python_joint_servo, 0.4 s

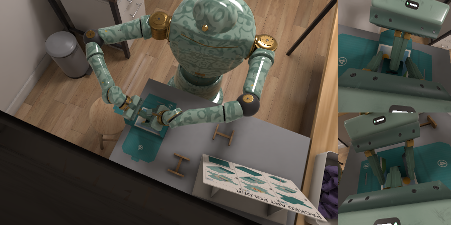R joints 103 68 -91 109 -65 56 -76, 534 -188 43, 10 80 -60, 99 -13 0, 0. L joints 117 -2 -107 75 -62 44 -51, 534 -200 40, -9 -69 -72, -99 13 0, 63. Torso joints 144. Base. Camera 850 -17 1075, -33 -8 -94, -26 97 1
right.servo_j([1.790, 1.189, -1.597, 1.906, -1.129, 0.986, -1.332])
right.gripper.move(0.000)
left.servo_j([2.046, -0.028, -1.864, 1.307, -1.079, 0.767, -0.892])
left.gripper.move(0.063)
torso.move(0.144)
base.move(0.000, 0.000, 0.000)

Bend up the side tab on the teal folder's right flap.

left.servo_j([2.044, 0.068, -1.869, 1.388, -1.088, 0.764, -0.914])
